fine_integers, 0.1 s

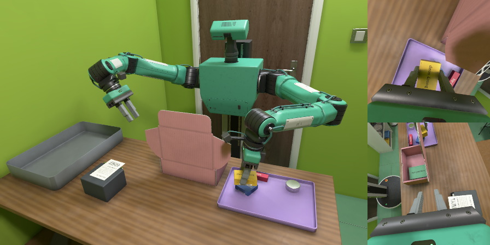R 709 -220 246, 0 55 -84, 100 -1 0, 30. L 718 218 83, 5 -20 -98, -97 -25 0, 50. Base. Camera 1400 345 621, -81 -40 -43, -42 91 -7
70942,-21999,24615,-18987,-18851,-5674,2958,71801,21845,8282,23730,-18432,2410,4967,0,0,0

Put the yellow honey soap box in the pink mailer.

70940,-21978,24604,-18997,-18853,-5673,2958,66647,22037,9896,25851,-15570,2518,4628,1,-2,-3
